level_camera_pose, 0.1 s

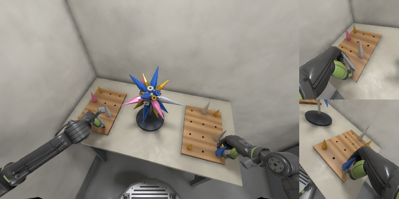R 318 614 188, -23 97 -3, -14 0 99, 11, tips 15 28 124, 15 65 125, 6 44 71, -10 40 63, -21 39 56. L -246 608 327, 28 94 21, 64 -2 -77, 10, tips 15 -29 124, 16 -65 125, 6 -44 69, -10 -40 61, -21 -40 55. Base. Head 0 52. Camera 1417, 0 79 62, 100 0 0
R579654297477597497486500599011t500500500i500500500m500500500r500500500l500500500 L438652332528594521564498423010t500500500i500500500m500500500r500500500l500500500 B500500500 E500500

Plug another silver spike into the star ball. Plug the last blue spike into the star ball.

R576643300470595499486496599000t501512497i502488497m500500498r500500497l500501498 L442642334540590516563486424000t501487496i501513496m500500498r500500498l500500498
